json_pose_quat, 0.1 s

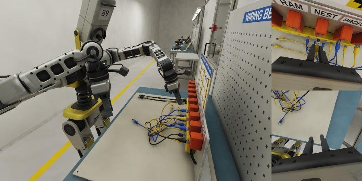R 328 -348 262, 18 7 -98, 42 -91 1, 24. L 566 -7 172, 42 0 -91, 0 -100 0, 13. Base. Camera 553 -764 530, -27 88 -38, 95 30 0
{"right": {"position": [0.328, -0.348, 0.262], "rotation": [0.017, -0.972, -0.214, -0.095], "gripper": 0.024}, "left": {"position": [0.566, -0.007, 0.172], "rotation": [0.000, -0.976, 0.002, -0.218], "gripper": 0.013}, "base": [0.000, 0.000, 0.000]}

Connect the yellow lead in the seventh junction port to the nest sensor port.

{"left": {"position": [0.570, -0.007, 0.168], "gripper": 0.000}}
